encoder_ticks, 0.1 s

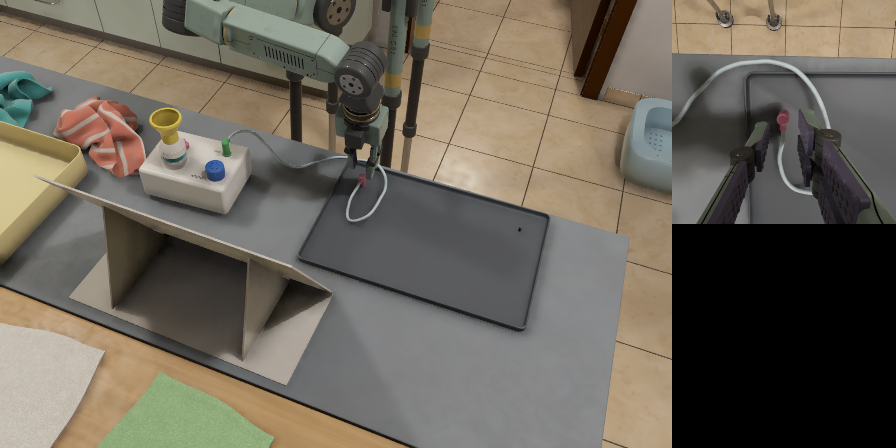R joints 26 110 -83 112 -60 90 -96, 555 238 77, -17 -1 -99, -6 100 0, 27. Torso joints 572. Camera 1402 551 938, -60 -26 -76, -41 91 2
2345,3294,1102,3323,1369,3071,950,27,572

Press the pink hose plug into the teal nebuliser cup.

2346,3293,1102,3323,1368,3071,948,27,572
